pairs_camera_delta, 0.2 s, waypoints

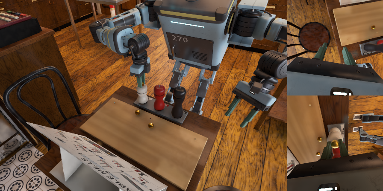R -10 -61 869, 5 74 67, 44 -62 66, 24. L 323 80 615, -37 84 41, -53 -55 65, 50. Base. Camera 1430, -5 -75 -66

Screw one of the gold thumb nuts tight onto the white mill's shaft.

R: position x=+0 y=+0 z=+0 rotation rx=+0.1 ry=+1.8 rz=+1.7 grip=-15 | L: position x=+0 y=+0 z=+0 | base forward=+0 left=+0 turn_left=+0.0
